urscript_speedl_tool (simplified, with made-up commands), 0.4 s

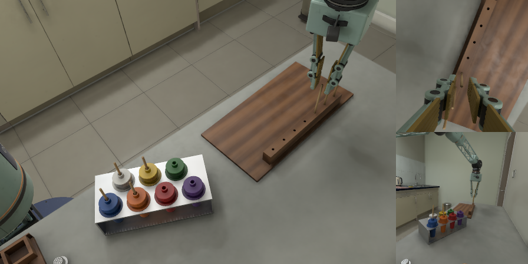R 268 661 660, 0 100 0, -83 0 56, 24. Base. Camera 1633, -7 79 61, 100 9 0

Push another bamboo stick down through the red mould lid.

speedl(in_tool([-0.002, 0.000, 0.044, 0.00, 0.00, 0.00]), a=5)
rq_move(220)
set_base([0.000, 0.000, 0.000])
